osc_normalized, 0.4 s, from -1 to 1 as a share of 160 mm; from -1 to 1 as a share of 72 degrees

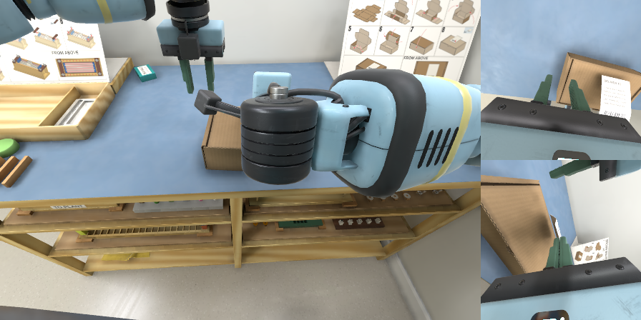R 545 -10 1042, 91 3 -42, 42 1 91, 0. L 615 128 1029, 1 1 -100, 4 -100 0, 34. Base. Camera 206 7 1265, 66 5 -75, 8 -100 0

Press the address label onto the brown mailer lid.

[-0.007, 0.016, -0.001, 0.000, 0.000, 0.000, 1.00, 0.000, 0.000, 0.000, 0.000, 0.000, 0.000, 0.38, 0.000, 0.000, 0.000]
